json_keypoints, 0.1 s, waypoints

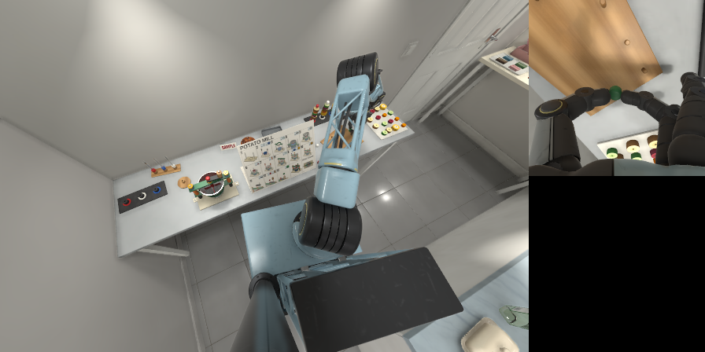R 674 -568 56, 3 0 -100, 98 -20 3, 14, tips 0 -22 158, 30 106 171, 0 16 160, -30 106 170. Base. Camera 2 188 983, 44 -10 -89, -22 -97 0
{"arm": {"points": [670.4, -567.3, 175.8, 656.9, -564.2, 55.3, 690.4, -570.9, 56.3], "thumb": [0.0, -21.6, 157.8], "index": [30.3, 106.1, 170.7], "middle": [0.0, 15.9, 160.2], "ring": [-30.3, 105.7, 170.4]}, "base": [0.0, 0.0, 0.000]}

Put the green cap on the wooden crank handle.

{"arm": {"points": [671.3, -566.5, 256.9, 664.2, -564.4, 136.7, 684.2, -568.4, 137.2], "thumb": [0.0, -18.7, 156.5], "index": [30.3, 104.7, 171.2], "middle": [0.0, 11.3, 158.2], "ring": [-30.3, 104.7, 170.9]}}
